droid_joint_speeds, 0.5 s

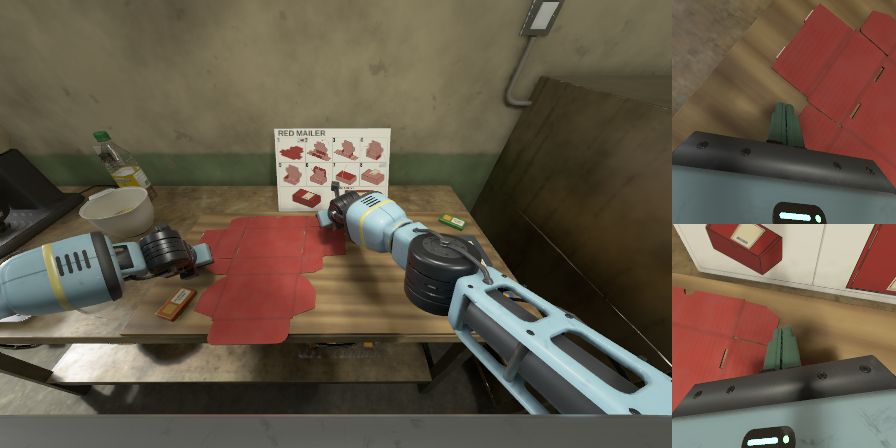R joints 86 -12 -92 19 -104 35 -170, 718 29 908, 59 28 -76, 43 -90 1, 0. L joints 86 62 -97 104 -137 64 -96, 522 395 907, 48 23 -85, 44 -90 0, 0. Torso joints 498. Base. Head 0 42. Camera 122 0 1429, 74 0 -67, 0 -100 0

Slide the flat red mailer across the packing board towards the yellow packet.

[0.08, 0.38, -0.25, 0.81, -0.33, 0.05, 0.73, 0.95, 0.00, -0.03, 0.01, 0.10, -0.03, 0.10, 0.09, 0.96, -0.001, 0.000, 0.000, 0.000, 0.00, 0.00]
